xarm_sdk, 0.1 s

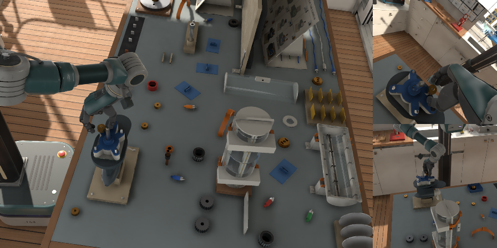R 442 -324 233, 5 -8 -100, -99 -13 -4, 37, tips 14 20 124, 24 72 125, 6 72 125, -10 40 63, -22 39 55. Camera 597 -1042 1163, 9 62 -78, 100 -3 9
arm.set_servo_cartesian([441.7, -324.4, 233.2, -177.7, -4.9, -82.7])
arm.set_gripper_position(323)
arm.move_thumb(13.8, 20.4, 124.1)
arm.move_index(24.2, 72.0, 125.2)
arm.move_middle(6.1, 71.9, 125.2)
arm.move_ring(-9.6, 40.2, 62.6)
arm.move_little(-21.8, 38.9, 55.4)

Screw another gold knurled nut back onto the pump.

arm.set_servo_cartesian([442.3, -323.5, 255.0, -177.8, -4.9, -82.4])
arm.set_gripper_position(318)
arm.move_thumb(14.1, 20.9, 124.7)
arm.move_index(24.1, 72.2, 125.1)
arm.move_middle(6.6, 72.4, 125.4)
arm.move_ring(-9.6, 40.2, 63.7)
arm.move_little(-21.4, 39.0, 57.1)
